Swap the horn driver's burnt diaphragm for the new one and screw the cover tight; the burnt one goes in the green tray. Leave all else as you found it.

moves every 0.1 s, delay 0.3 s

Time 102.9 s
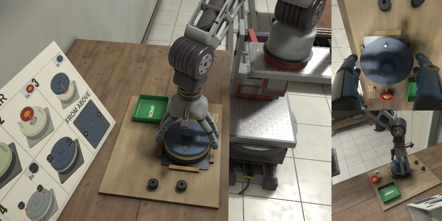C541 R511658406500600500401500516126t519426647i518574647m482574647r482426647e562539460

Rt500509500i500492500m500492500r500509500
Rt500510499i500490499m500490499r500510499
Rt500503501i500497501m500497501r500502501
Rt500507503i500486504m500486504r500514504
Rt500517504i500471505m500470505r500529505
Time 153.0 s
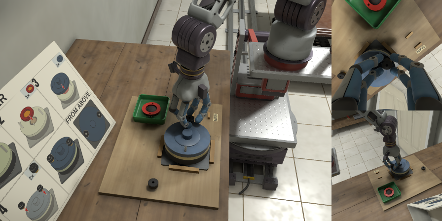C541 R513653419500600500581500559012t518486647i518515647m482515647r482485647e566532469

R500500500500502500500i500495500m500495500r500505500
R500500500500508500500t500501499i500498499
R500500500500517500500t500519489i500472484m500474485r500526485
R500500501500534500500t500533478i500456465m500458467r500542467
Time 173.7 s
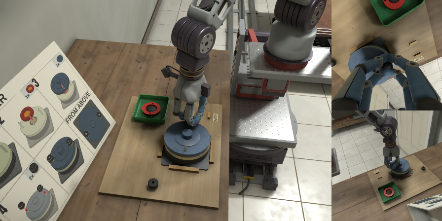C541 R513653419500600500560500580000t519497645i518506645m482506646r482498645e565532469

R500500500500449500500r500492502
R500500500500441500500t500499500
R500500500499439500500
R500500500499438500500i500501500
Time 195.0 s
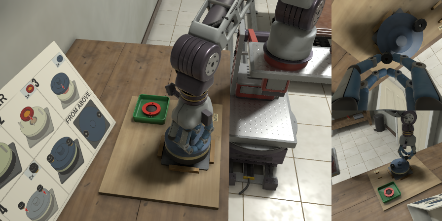C541 R512648391500600500577499564019t518483646i518518646m482506642r482494642e564542455

R500508500
R500505500
hold
hold
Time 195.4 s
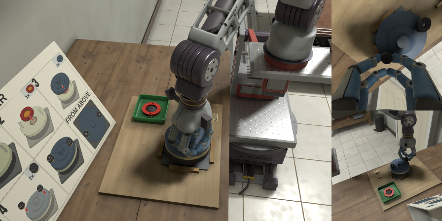C541 R512652391500600501577499564019t518483646i518518646m482506642r482494642e563543454

R499500500500508500500
R498500499500518500500
R496500498500535501500
R493500497500550501500
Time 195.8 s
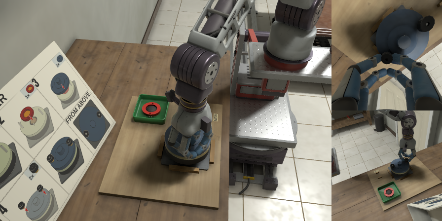C541 R512653391500600500577499564019t518483646i518519646m482506642r482494642e563544453

R492500498500558500500
R491500500500559500500
R491500502500559500500
R492500504500559500500
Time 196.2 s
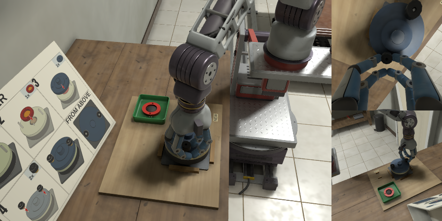C541 R510653390500600500597500523019t518483646i518518646m482506642r482494642e562545453

R493500505500560500500
R494500506501560500500
R495500507501559500500
R497500508500559500500
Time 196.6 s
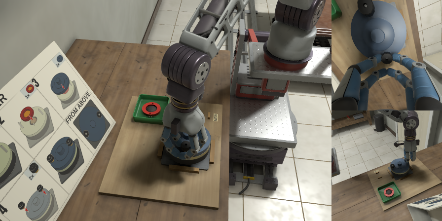C541 R506653391500600500582500443019t518483646i518518647m482506642r482494642e560546453

R499500509500559500500t501512495i499484494
R500500509500557500500
R501500506500545500500
R501500504500529500500
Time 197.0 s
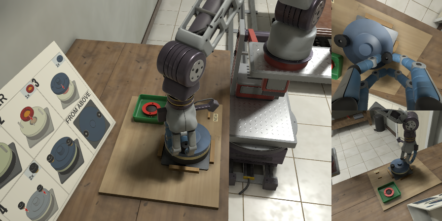C541 R505653394500600500513500401019t518483647i518518646m482506642r482494642e559545455

R501500502500514500500
hold
hold
R499500500500500500500t500510497i499488496m500496499r500504499
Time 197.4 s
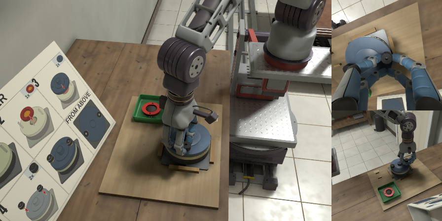C541 R505653396500600500451500413019t519483646i518518646m482506642r482494642e559544456

Rt500503499i500496499m500499500r500501500
Rt500499500i500501500m500501500r500499500
hold
Ri500501500
R500500500500498500500t500499500i500501500m500501500r500499500
R500499498500492500500t500498500i500503500m500503500r500497500
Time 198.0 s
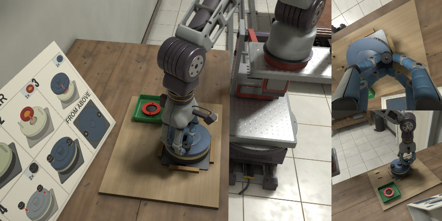C541 R505653397500600500447500415023t519481647i518520647m482507643r482493643e559544456

R501499497500483500500t500497500
R504499495500466500500i500501500
R507500494500451500500t500500499m500504501r500496501
R508499495500444500500t500501500i500499500m500507503r500493503
R508499498499442500500m500508503r500492503
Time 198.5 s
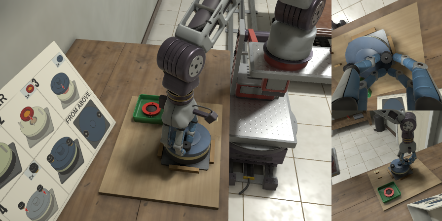C541 R505653396500600500458500409027t519479647i518522647m482510643r482491642e559544456

R506499500499441500500m500507503r500493503
R503500500500441500500m500505501r500495502
R501501500500441500500t499499500r500497501
R500500500500442500500m500502500
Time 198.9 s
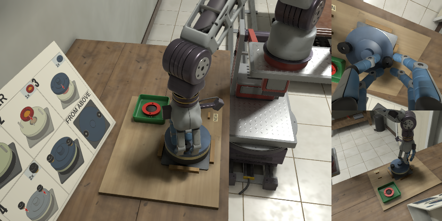C541 R508652394500600500530500405027t519479647i518522647m482516645r482484645e561543455

R500500500500442500500r500499500
R500500500500441500500r500499500
R500500500500441499500
R500500500499444499500
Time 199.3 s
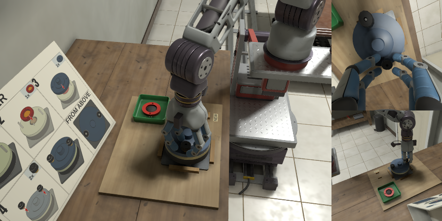C541 R509652394500600500591500458026t518479647i518521647m482520646r482480647e562543455

R500500500499457500500
R500500500500471500500
R500500500500486500500
R500500500500495500500
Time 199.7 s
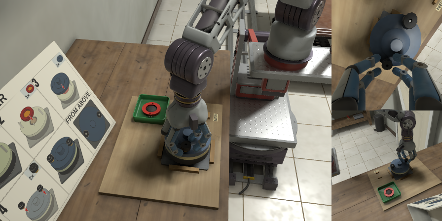C541 R509652394501600500593499538026t518479647i518521647m482521646r482479647e561543455

hold
hold
Rt500502500i500498500m500499500r500502500
R501501500t500505500i500495500m500496500r500505500
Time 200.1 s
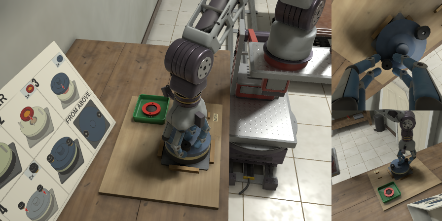C541 R509652394500600500579500561026t518479647i518521647m482521646r482479647e561543455

Ri500495500
Rt500505500i500495500m500496500r500505500
R500500500500501500500t500505500i500495500m500496500r500505500
Rt500505500i500495500m500496500r500505500
Rt500505500i500495500m500496500r500505500
